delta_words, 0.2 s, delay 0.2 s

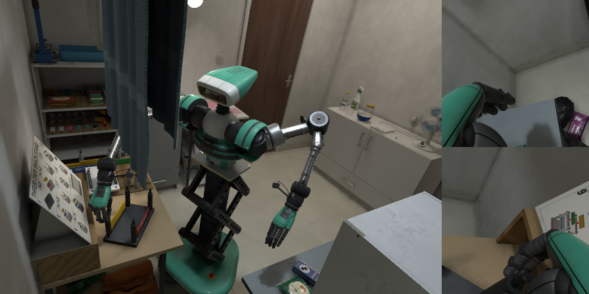R -367 877 899, 9 100 2, -9 2 -100, 17, tips 15 29 124, 24 60 125, 6 61 125, -10 43 56, -22 41 51. L 346 863 880, 3 100 4, 64 -5 77, 96, tips 15 12 123, 21 -106 124, 4 -106 125, -13 -107 122, -28 -104 102. Base. Camera 1014, 6 47 88, 99 -13 0

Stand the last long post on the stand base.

R left 2 down 1 away 2 tipleft 1 close 15t501507498i499496498m500497498r500500500l500500500 L right 0 B500500500
